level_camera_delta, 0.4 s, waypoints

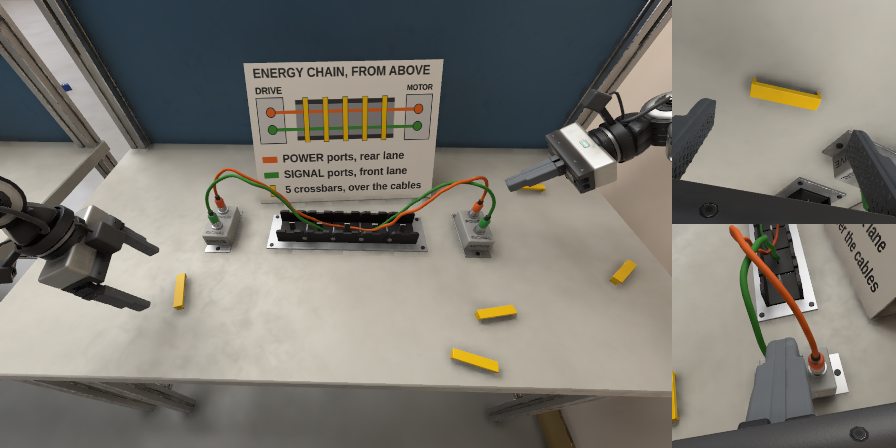R 325 340 383, -79 61 2, 2 0 100, 0. L -319 410 233, 33 94 9, -26 0 96, 96. Base. Head 0 50. Camera 492, 0 77 64, 100 0 0

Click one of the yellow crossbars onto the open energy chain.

R495504500 L502505501500500500496 B500500500
